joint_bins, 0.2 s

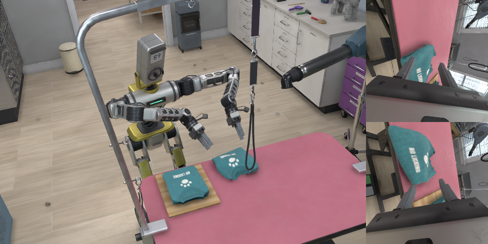R joints 113 -3 -111 104 -131 69 31, 470 128 1004, 78 25 -57, 60 -7 80, 60. L joints 103 85 -104 128 49 -46 -51, 490 318 1005, 82 -10 -57, 52 -31 80, 61. Torso joints 376. Base. Camera 1774 -573 2189, -75 33 -57, 45 89 -8

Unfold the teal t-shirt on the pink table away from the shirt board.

120 128 134 113 133 130 140 131 131 115 130 110 148 128 87 132 128 128 128 128
